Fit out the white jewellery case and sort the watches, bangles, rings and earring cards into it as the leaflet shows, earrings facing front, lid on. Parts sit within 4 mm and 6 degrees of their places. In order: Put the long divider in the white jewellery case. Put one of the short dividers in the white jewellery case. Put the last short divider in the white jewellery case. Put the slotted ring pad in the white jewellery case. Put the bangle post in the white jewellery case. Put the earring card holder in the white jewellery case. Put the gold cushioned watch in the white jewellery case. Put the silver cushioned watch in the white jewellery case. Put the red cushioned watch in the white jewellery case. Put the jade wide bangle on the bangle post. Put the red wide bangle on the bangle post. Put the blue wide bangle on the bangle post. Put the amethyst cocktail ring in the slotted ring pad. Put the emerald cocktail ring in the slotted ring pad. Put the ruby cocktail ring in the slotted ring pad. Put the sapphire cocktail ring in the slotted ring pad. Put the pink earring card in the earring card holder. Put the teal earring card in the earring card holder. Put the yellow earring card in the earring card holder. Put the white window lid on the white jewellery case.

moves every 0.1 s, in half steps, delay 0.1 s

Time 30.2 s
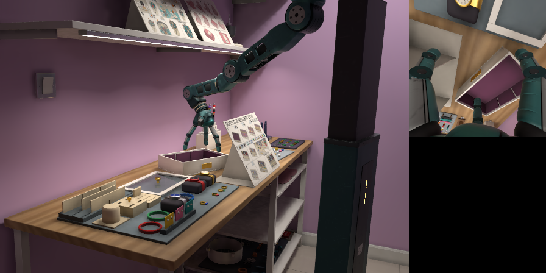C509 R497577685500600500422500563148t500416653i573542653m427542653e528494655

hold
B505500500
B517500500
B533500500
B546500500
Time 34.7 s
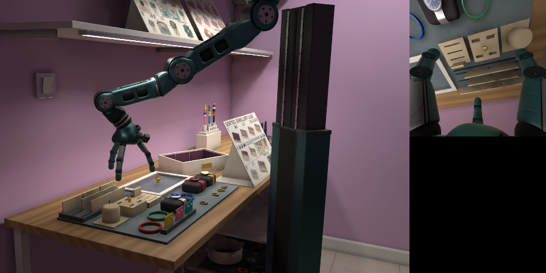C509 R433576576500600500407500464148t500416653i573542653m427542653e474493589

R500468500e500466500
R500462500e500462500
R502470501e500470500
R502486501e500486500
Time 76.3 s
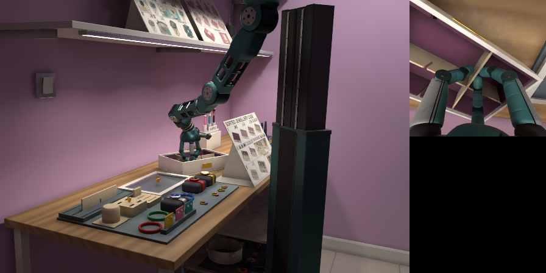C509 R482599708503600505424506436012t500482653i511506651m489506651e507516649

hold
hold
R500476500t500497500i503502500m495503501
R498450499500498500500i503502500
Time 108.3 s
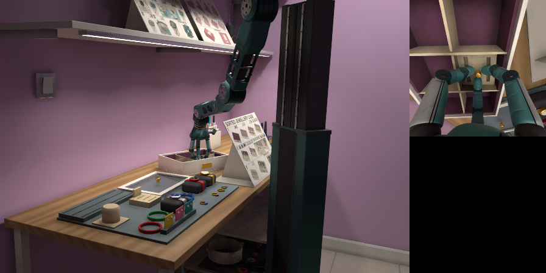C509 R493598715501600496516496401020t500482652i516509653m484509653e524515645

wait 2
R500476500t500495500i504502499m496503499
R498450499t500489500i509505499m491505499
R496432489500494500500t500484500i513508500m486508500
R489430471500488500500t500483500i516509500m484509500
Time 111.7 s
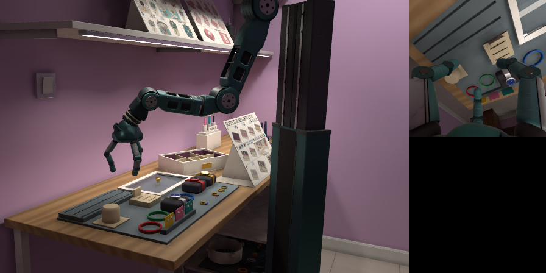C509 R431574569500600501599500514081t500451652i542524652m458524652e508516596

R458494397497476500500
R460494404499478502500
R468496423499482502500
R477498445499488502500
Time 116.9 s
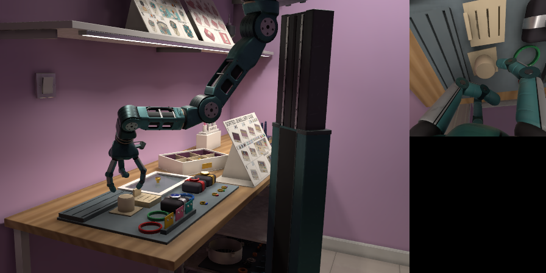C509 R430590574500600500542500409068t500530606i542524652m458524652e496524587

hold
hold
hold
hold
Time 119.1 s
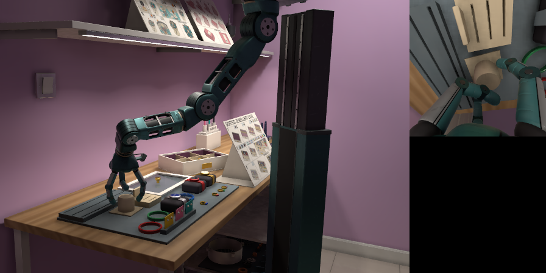C509 R430599574500600499541499409065t500530606i540523653m460523653e494523587

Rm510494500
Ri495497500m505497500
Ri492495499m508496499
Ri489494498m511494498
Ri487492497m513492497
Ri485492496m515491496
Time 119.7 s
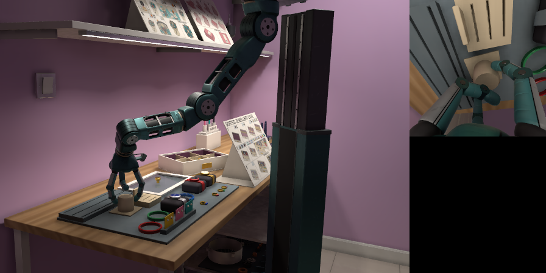C509 R430599574500600499541499409052t500530606i532518653m468518653e494523587

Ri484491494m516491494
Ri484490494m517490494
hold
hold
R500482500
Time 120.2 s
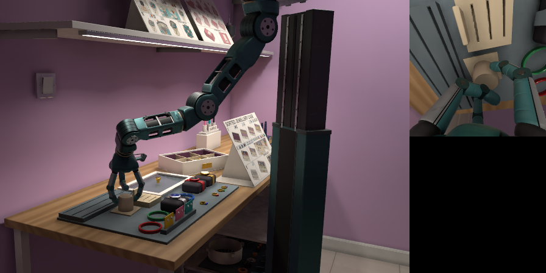C509 R430599574500600499541499409050t500530606i530517652m470517652e494523587

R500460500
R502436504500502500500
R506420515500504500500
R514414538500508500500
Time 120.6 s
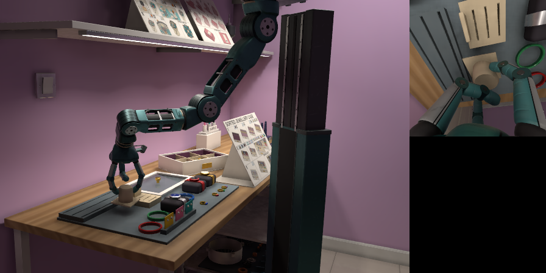C509 R431587575500600499540499408048t500530606i529517652m472516652e497526588

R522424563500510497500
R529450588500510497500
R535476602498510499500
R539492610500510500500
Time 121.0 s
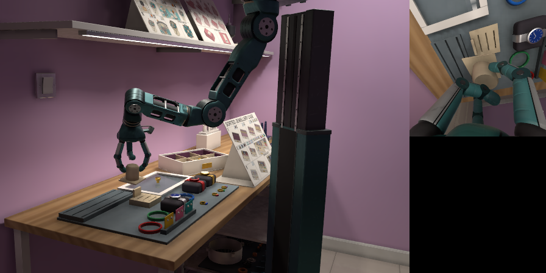C509 R436576591500600498533498406046t500530606i528516652m473516652e503531597

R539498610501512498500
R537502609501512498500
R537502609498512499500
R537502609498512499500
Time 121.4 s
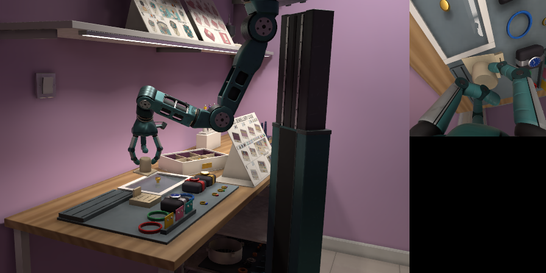C509 R445576614500600497525497403045t500530606i527516652m474515652e512536607

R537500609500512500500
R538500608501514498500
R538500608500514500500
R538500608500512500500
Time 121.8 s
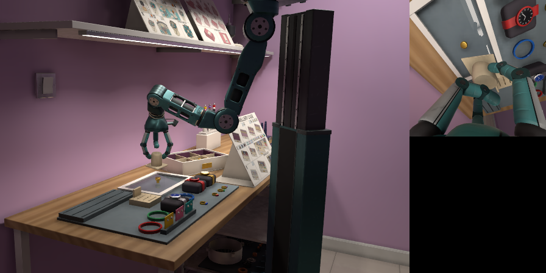C509 R453576637500600496516496401044t500530606i527515651m474515651e517538614

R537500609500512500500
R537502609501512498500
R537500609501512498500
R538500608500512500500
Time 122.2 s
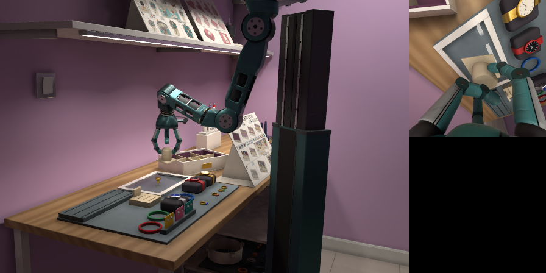C509 R461576660500600495507495400043t500530606i526515651m474515651e519538621

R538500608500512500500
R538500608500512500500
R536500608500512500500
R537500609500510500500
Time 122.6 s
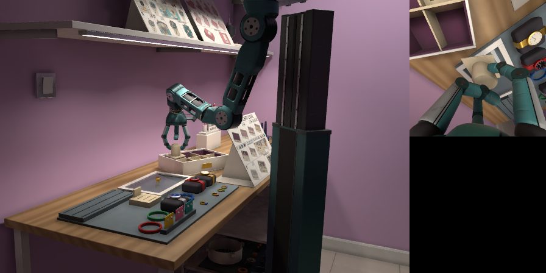C509 R469576683500600494498494400043t500530606i526515651m475515651e518536630

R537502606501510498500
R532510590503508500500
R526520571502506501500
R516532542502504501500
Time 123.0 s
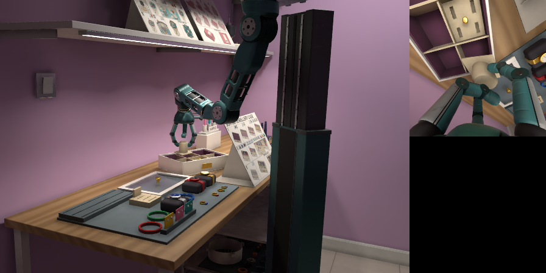C509 R476578702499600493493493400043t500530606i526515651m475515651e517533639

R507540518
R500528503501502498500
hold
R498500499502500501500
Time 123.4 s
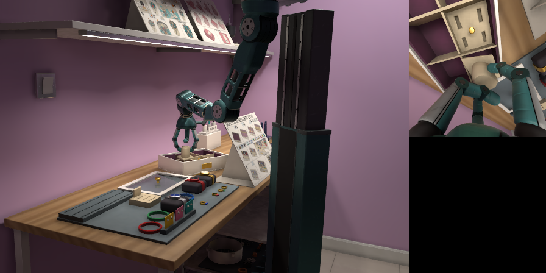C509 R477584705500600493491493401043t500530606i526515651m475515651e517532640

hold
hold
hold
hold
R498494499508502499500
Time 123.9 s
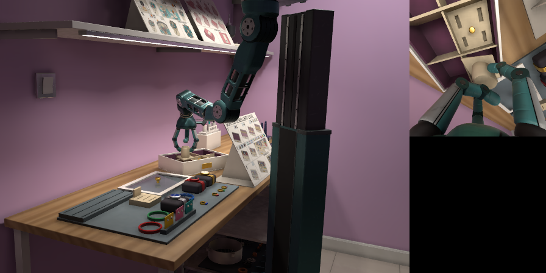C509 R477584705499600494491494401043t500530606i526515651m475514651e517533640

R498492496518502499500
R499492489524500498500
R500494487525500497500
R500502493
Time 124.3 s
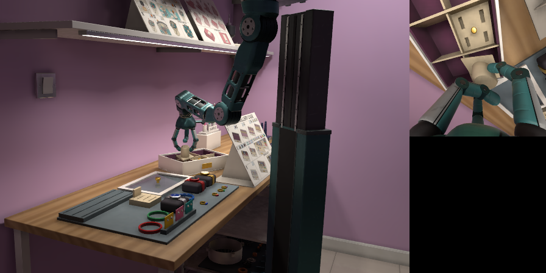C509 R476583704500600507491507401043t500530606i526515651m475514651e520536634

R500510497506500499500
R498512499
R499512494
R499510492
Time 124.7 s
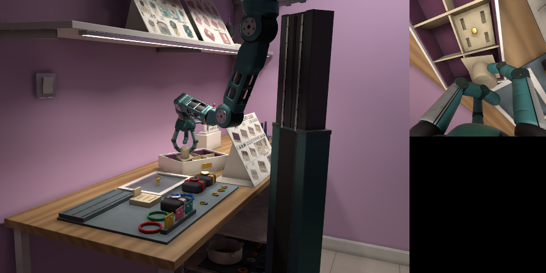C509 R476584703501599512491512401043t500530606i526515651m475514651e520536632

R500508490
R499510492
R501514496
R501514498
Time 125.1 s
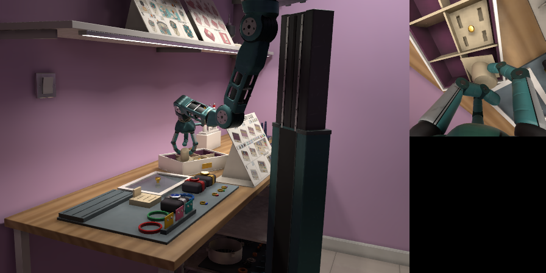C509 R476586701501599512491512401042t500530606i526515651m475514651e521536631

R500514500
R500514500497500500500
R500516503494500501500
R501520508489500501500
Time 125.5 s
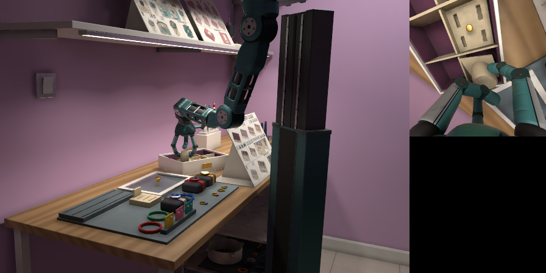C509 R476590701501599511491511401042t500530606i526515651m475514651e521536632

R500524513482500501500
R501528516476500502500
R501532516476500502500
R501530511484500501500
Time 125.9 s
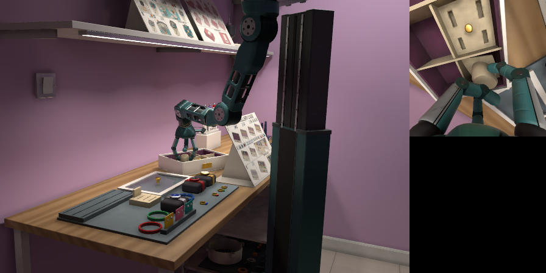C509 R476595704500600497491497401042t500530606i526515651m475514651e517533639

R501524506494498501500
R500514500
hold
hold
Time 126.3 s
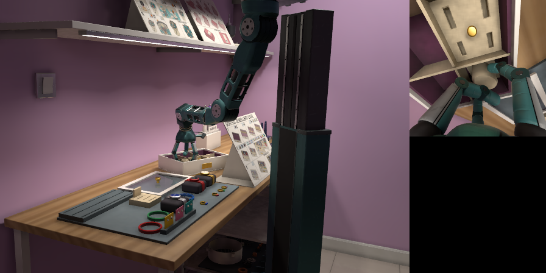C509 R476600705499600492491492401042t500530606i526515651m475514651e517532641

hold
hold
hold
hold
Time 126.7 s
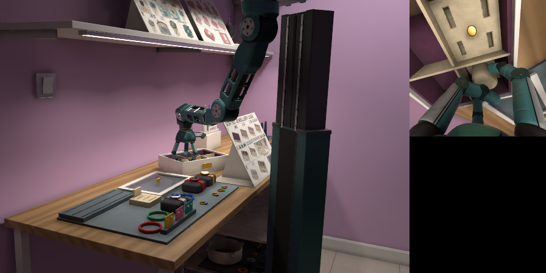C509 R476600705499600492491492401042t500530606i526515651m475514651e517532641

R502498501
hold
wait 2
Ri511506500m490506500
Ri512507499m488507499
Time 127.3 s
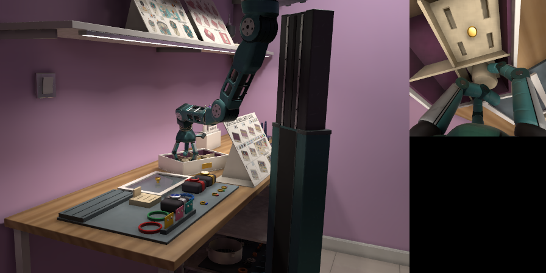C509 R476600705499600492491492401042t500530606i526515651m475514651e517532641

Ri512507499m488507499
Ri513508499m486508499
Ri515509499m484509500
Ri515508500m484509501
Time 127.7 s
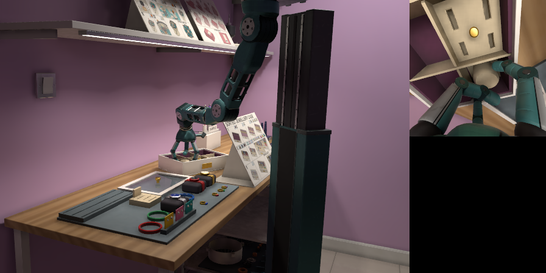C509 R476599705499600492491492401057t500530606i535520650m466520650e517532642

Ri514508502m487508502
R499504492
R499504489
hold
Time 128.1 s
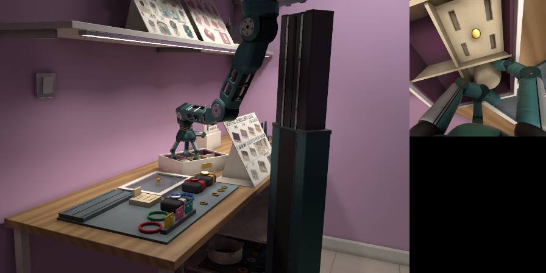C509 R476599706499600492491492401062t500530606i538522651m463521651e516532642

hold
hold
R500490487
R500474487
R499458489
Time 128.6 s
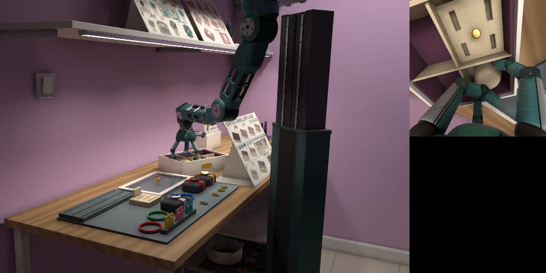C509 R476597706499600492491492401068t500530606i543525652m459524652e517532641

R501448496i485491499m514492499
R500452500m515492499
R502466501m511494500
R500482500m501500501
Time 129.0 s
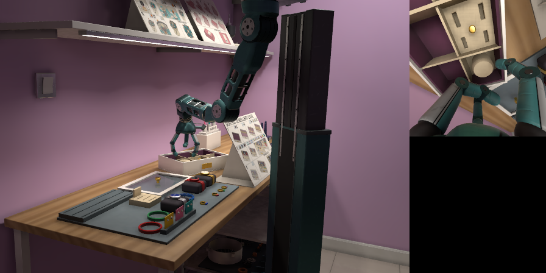C509 R476588705499600492491492401055t500530606i533519651m467519651e517532641

Ri498499499
Rm498501501
hold
Rt500495510i503502501m496502501
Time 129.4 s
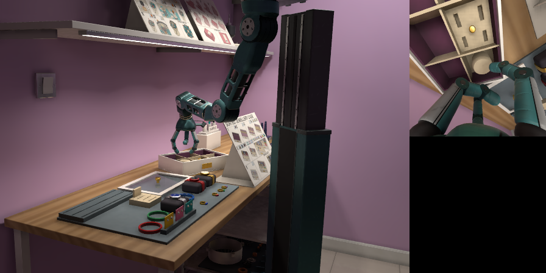C509 R476586705499600492491492401052t500530606i529517650m466520652e517532641

Rt500473535i515509505m486508503
Rt500433549i530518505m473516502
Rt500404537i534520502m468519499
Rt500419514i530517498m475515497
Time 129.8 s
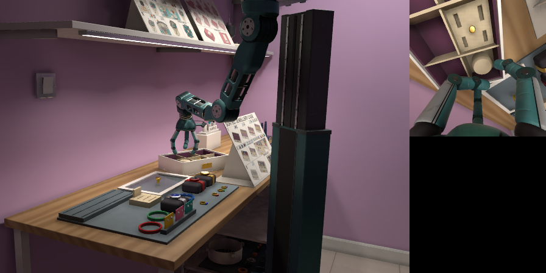C509 R476586705499600492491492401071t500487650i549529656m447531656e517532641

Rt500450497
Rt500477494
hold
R500498500t500498499i500500499m501500500
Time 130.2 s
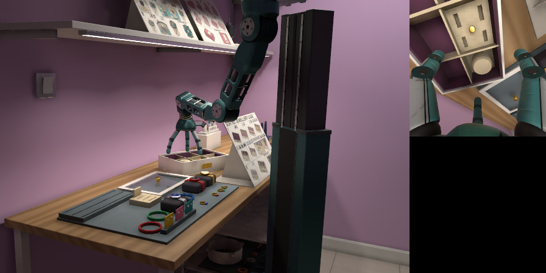C509 R476586705499600492491492401148t500418653i572542653m428542653e517532641

R498486496t500511500i495497500m505497500
R497470490t500514500i490494500m510494500
R490470470500498500500i491495499m509495499
R483482444t500506499i491495499m509495499
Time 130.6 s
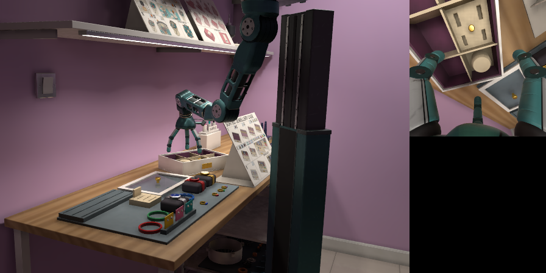C509 R476583704499600492491492401136t500426653i567539653m433539653e517532641

R471494420503496500500t500504500i491495500m509495500
R465500405t500504500i490494500m511494500
R465502398500496500500t500505500i489494500m511494500
R465502398500496500500t500507500i490494500m510494500
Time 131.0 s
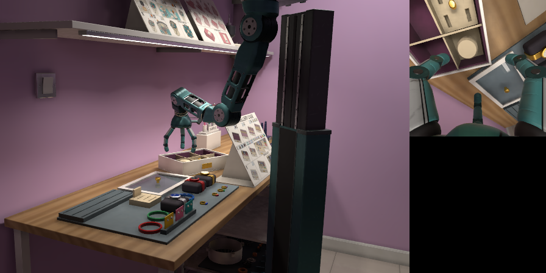C509 R470581689500600494494494400113t500433653i556532653m445532653e518536632

R464502396500496500500t500508500i490494500m511494500
R462502398500494500500t500508500i490494500m511494500
R464502396501494498500t500508500i490494497m510494496
R464500396502496501500t500508500i490494492m510494491
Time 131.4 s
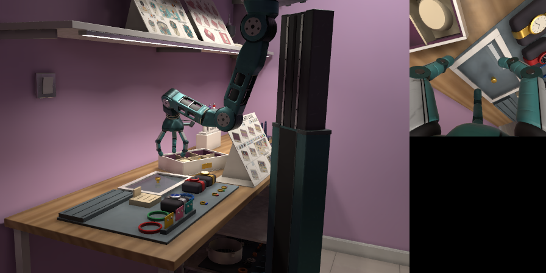C509 R462581664500600495498495400085t500444653i542524652m459524652e519538621

R464500396502496501500t500508500i490494488m511494486
R464502399500494500500t500511497i490494487m510494488
R464502399500494500500t500512492i490494491m509495492
R465502398500494500500t500512489i491495496m509495497
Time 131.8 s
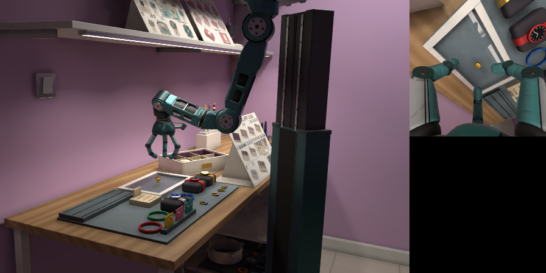C509 R454581643500600497501497400056t500455651i528516639m473516638e517538614

R464500396500494500500t500512487i492495499m505497499
R464500396500494500500t500511491m504497500
R464502396500496500500t500508495m503498500
R464502399500496500500t500506498
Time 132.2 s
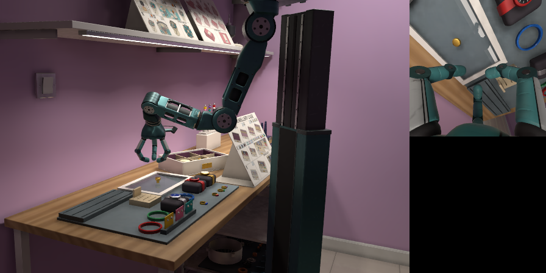C509 R447582621500600498505498400034t500471637i520511637m479512636e511536608

R464502399500496500500t500505500
R466504400500496500500t500505500
R471522417500496500500t500503500i498499499m501499499
R478544440500496500500t500501500i499500500m501500500
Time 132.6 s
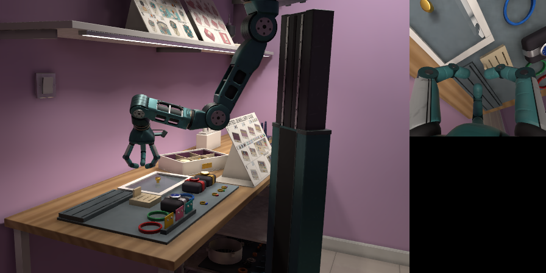C509 R440582602500600500508500400028t500476637i519511637m481511636e505533601

R488554466500498500500t500501500m499500500
R495552486m500500501
R500534497
R502514501
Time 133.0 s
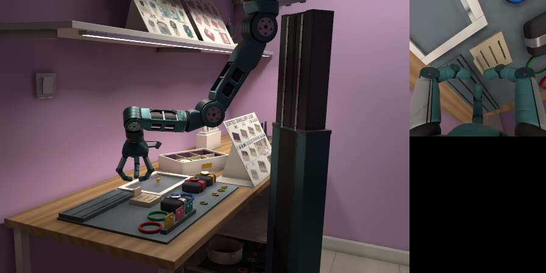C509 R437593594501600500509500400026t500478637i518510637m481511637e500530597

hold
hold
R500500500
hold
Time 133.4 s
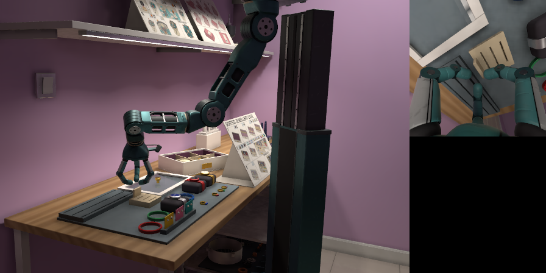C509 R437594594500600500509500400026t500478637i518510637m482511637e501530597

hold
R498512499500498500500
R498524499
R498528499
R500524500
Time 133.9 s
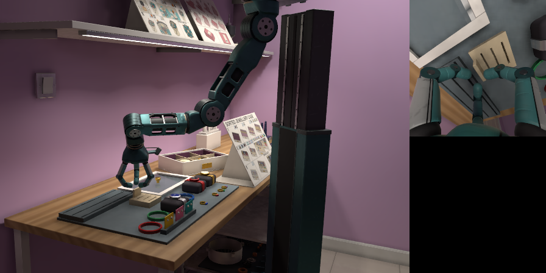C509 R437598594500600500510500400026t500478637i518510637m482511637e500529597

R500514500
hold
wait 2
Rt500505500i495497500m505497500
hold
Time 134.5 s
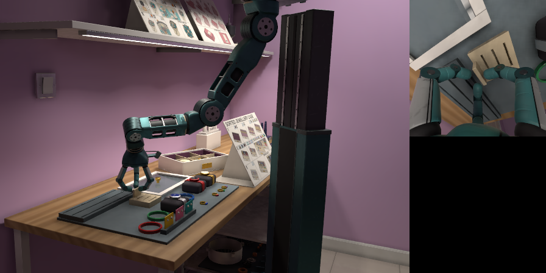C509 R437600594500600500510500400026t500479637i518510637m482510637e500529597

Rt500505500
Rt500504500i495497499m505497499
Rt500504500i495497500m505497500
Rt500504500i500500499
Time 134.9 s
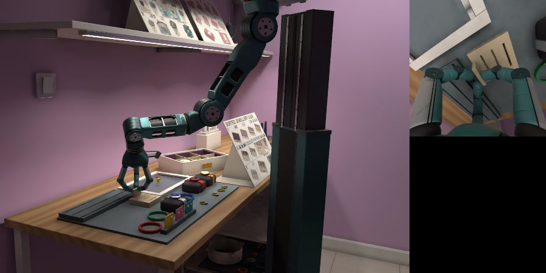C509 R437600594500600500510500400013t500485637i513507637m487507637e500529597

Rt500499500i500500499m505497499
Rm506496499
Rm506497498
Rt500505497i494497496m506497495
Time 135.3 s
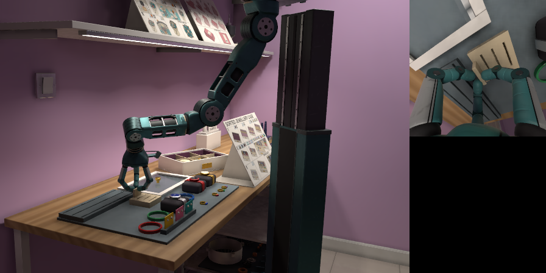C509 R437600594500600500510500400012t500485637i514508637m490506638e500529597

Rt500513492i484491488m515492486
Rt500518486i477486478m522487476
Rt500516487i475485475m523487473
Rt500513489m522487475
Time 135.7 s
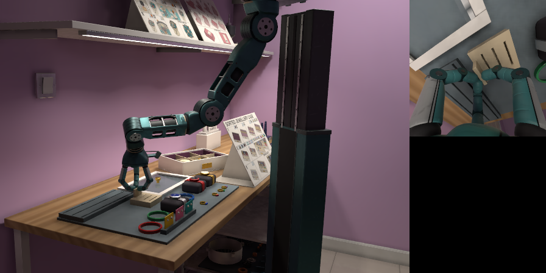C509 R437600594500600500510500400005t500492633i515508637m493504636e500529597

hold
hold
R500482500
R499458502
R499434504
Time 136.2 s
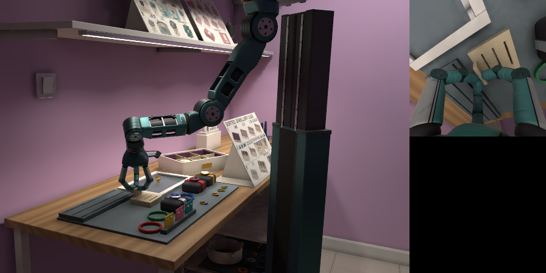C509 R436597594500600500510500400005t500492633i515508637m493504636e500530597

R498418509
R493412522501502498500
R486418545500504497500
R481446574498506496500
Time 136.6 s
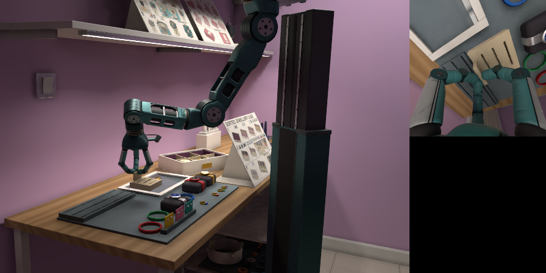C509 R436583596500600500509500400005t500492633i515508637m493504636e500530598

R478474597496508495500
R480492611495508496500
R487498616497508498500
R495502618500508497500
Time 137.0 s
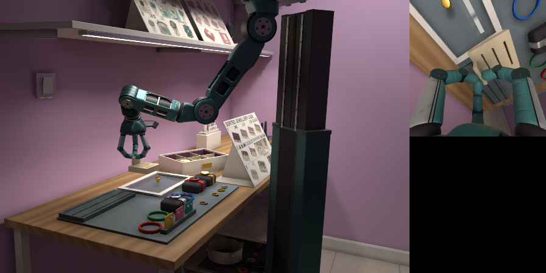C509 R432575614503600497504497400005t500492633i515508637m493504636e496528606

R501502614498508499500
R506500613498508499500
R512500615498508499500
R518500615498508499500
